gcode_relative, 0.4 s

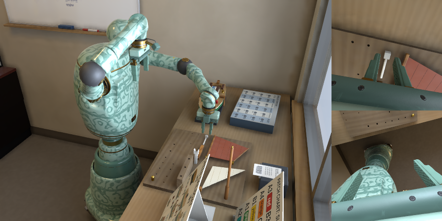R 303 -199 1278, 0 0 -100, 0 -100 0, 110. L 573 9 897, 0 -1 -100, 100 -1 0, 28. Base. Camera 813 -1324 1800, -29 82 -50, 94 33 -1

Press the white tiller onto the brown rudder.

T2 G91 G1 X0.8 Y-0.2 Z-20.8 A0.2 B0.1 C0.0 S28.0
